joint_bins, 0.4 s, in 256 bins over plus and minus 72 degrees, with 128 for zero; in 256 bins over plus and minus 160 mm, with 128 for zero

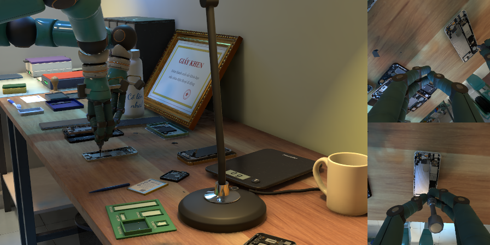R joints 128 50 -107 97 104 -64 152, 515 -85 59, 1 0 -100, 11 -99 0, 3, tips 0 -9 145, 12 9 146, -12 13 145. L joints 108 31 -73 51 -78 94 -95, 580 46 55, -29 -12 -95, -70 -65 29, 0, tips 0 6 145, 12 -4 146, -12 -3 146. Torso joints 381. Base. Camera 172 -1256 391, 43 87 -25, 90 -45 -2

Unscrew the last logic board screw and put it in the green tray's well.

128 128 128 128 128 128 128 0 128 128 128 128 128 128 128 128 128 128 128 128 128 128 128 128 0 128 128 128 128 128 128 128 128 128 128 128 128 128
